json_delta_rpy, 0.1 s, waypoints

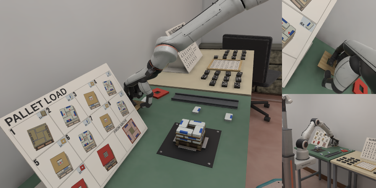R 814 139 36, 1 1 -100, 99 -12 1, 9, tips 25 44 155, 25 86 157, 9 62 94, -14 58 85, -30 58 76. Base. Camera 419 871 483, 41 -81 -42, -90 -42 -9

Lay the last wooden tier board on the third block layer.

{"arm": {"position": {"x": -41.1, "y": 24.4, "z": 26.6}, "rotation": {"roll": -0.4, "pitch": 0.3, "yaw": -13.1}, "grip": 0.00, "thumb": {"thumb_x": 0.4, "thumb_y": 6.5, "thumb_z": -2.5}, "index": {"index_x": 0.7, "index_y": -6.4, "index_z": -2.8}, "middle": {"middle_x": 0.0, "middle_y": 0.0, "middle_z": -3.2}, "ring": {"ring_x": -1.0, "ring_y": 0.9, "ring_z": -3.4}, "little": {"little_x": -0.1, "little_y": 1.1, "little_z": -3.2}}, "base": {"forward": -0.5, "left": -0.9, "turn_left": 0.0}}
